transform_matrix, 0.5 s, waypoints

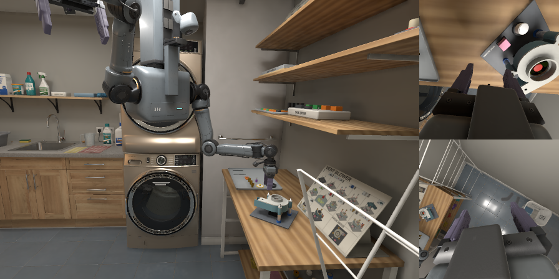R 507 -500 1645, 43 0 -90, 0 -100 0, 94. L 433 452 1016, 0 -1 -100, 71 -71 1, 70. Base. Camera 1054 -633 1515, -71 68 -19, 69 72 3
right matrix: 0.902 0.002 0.432 0.507 0.003 -1.000 0.000 -0.500 0.432 0.002 -0.902 1.645; gripper: 0.094
left matrix: 0.706 0.708 0.003 0.433 0.708 -0.706 -0.007 0.452 -0.003 0.006 -1.000 1.016; gripper: 0.070
base: 0.000 0.000 0.000

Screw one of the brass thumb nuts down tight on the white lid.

right matrix: 0.902 0.002 0.432 0.508 0.003 -1.000 -0.001 -0.500 0.432 0.002 -0.902 1.645
left matrix: 0.219 0.976 -0.004 0.290 0.976 -0.219 0.003 0.554 0.002 -0.005 -1.000 0.981
